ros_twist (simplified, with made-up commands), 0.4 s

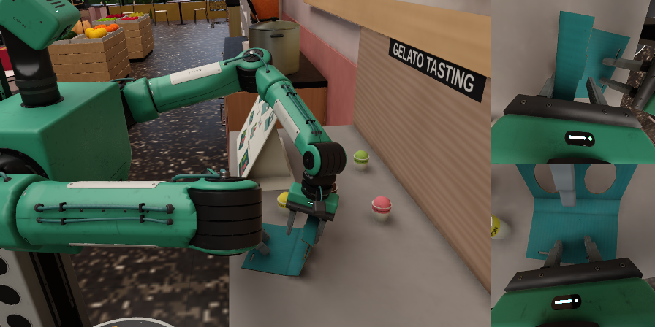R 491 74 18, 62 5 -78, 8 -100 0, 44. L 585 66 58, -20 4 -98, -97 16 20, 57. Base. Camera 571 -707 631, -13 89 -44, 99 13 -4

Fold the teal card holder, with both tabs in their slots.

right_twist: {linear: {x: -0.002, y: -0.001, z: 0.000}, angular: {x: -0.01, y: -0.02, z: -0.02}}
right_gripper: {position: 0.044}
left_twist: {linear: {x: -0.059, y: 0.008, z: 0.022}, angular: {x: 0.05, y: 0.29, z: 0.00}}
left_gripper: {position: 0.080}
cmd_vel: {linear: {x: 0.000, y: 0.000}, angular: {z: 0.000}}
